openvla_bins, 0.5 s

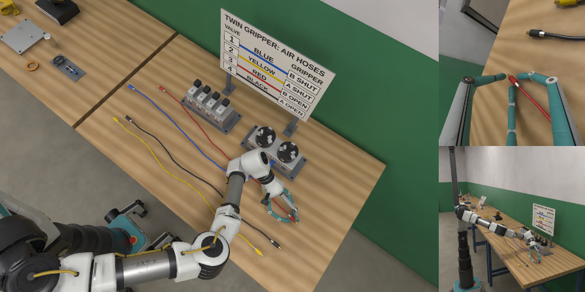R 281 275 1079, 54 77 35, -42 -12 90, 29, tips 0 -22 200, 18 10 199, -17 10 200. Camera 1998, 1 -38 -92

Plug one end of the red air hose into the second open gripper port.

128 129 130 128 128 128 29 128 131 128 127 128 128 129 128 128
